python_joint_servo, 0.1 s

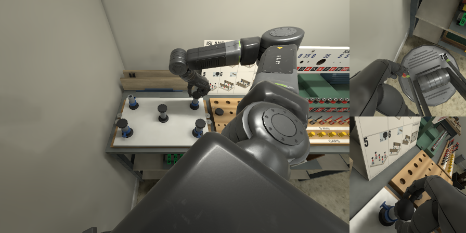R joints 100 79 -114 115 73 -110 161, 295 -479 946, 0 0 -100, -57 -82 0, 46, tips 16 16 124, 24 76 125, 6 76 125, -10 43 56, -22 42 51. L joints -35 10 -4 139 22 -102 28, 101 145 789, -61 -35 -71, -75 -2 66, 96, tips 15 12 123, 21 -106 124, 4 -106 125, -13 -107 122, -28 -104 102. Torso joints 338. Base. Head -46 54. Camera 46 -55 1420, 40 -42 -81, -72 -69 1
right.servo_j([1.737, 1.372, -1.997, 2.003, 1.274, -1.917, 2.804])
right.gripper.move(0.046)
right.move_thumb(0.016, 0.016, 0.124)
right.move_index(0.024, 0.076, 0.125)
right.move_middle(0.006, 0.076, 0.125)
right.move_ring(-0.010, 0.043, 0.056)
right.move_little(-0.022, 0.042, 0.051)
left.servo_j([-0.605, 0.172, -0.067, 2.431, 0.384, -1.773, 0.487])
left.gripper.move(0.096)
left.move_thumb(0.015, 0.012, 0.123)
left.move_index(0.021, -0.106, 0.124)
left.move_middle(0.004, -0.106, 0.125)
left.move_ring(-0.013, -0.107, 0.122)
left.move_little(-0.028, -0.104, 0.102)
torso.move(0.338)
base.move(0.000, 0.000, 0.000)
head.move(-0.803, 0.942)

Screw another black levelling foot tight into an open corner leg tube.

right.servo_j([1.734, 1.483, -2.002, 2.169, 1.007, -1.825, 2.430])
right.gripper.move(0.054)
right.move_thumb(0.016, 0.012, 0.124)
right.move_index(0.024, 0.081, 0.125)
right.move_middle(0.006, 0.081, 0.125)
right.move_ring(-0.010, 0.040, 0.061)
right.move_little(-0.022, 0.041, 0.054)
left.servo_j([-0.606, 0.172, -0.067, 2.432, 0.384, -1.772, 0.487])
head.move(-0.801, 0.939)
